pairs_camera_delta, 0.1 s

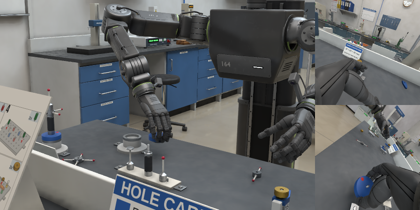R 3 85 1145, 0 97 24, 58 20 -79, 49, tips 13 10 105, 18 71 105, 3 71 105, -10 65 102, -23 67 92. L 240 81 875, -85 52 10, -3 -24 97, 81, tips 13 10 103, 18 -89 104, 3 -90 105, -11 -90 102, -24 -88 86. Base. Camera 416, 1 -97 -24

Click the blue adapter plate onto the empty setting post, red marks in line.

R: position x=-20 y=-6 z=+12 rotation rx=+0.1 ry=-11.2 rz=-2.8 grip=-15 thumb thumb_x=+1 thumb_y=+21 thumb_z=-3 index index_x=-1 index_y=-13 index_z=-1 middle middle_x=+0 middle_y=-8 middle_z=-1 ring ring_x=+0 ring_y=-1 ring_z=+0 little little_x=+0 little_y=+0 little_z=+0 | L: rotation rx=-0.1 ry=+0.0 rz=+0.0 | base forward=+0 left=+0 turn_left=+0.0
